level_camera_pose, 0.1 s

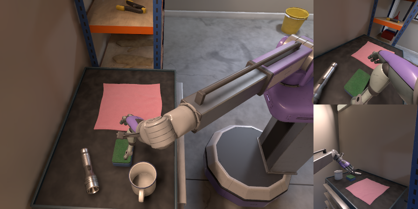R -109 660 427, -43 90 -7, -16 0 99, 93, tips 15 -20 116, 21 114 113, 4 115 117, -13 116 113, -29 110 91. Camera 760, 0 75 66, 100 0 0
R473665357457590493484500599093t500500500i500500500m500500500r500500500l500500500

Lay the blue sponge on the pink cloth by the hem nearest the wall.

Ri500499501m500499500r500498501l500499501
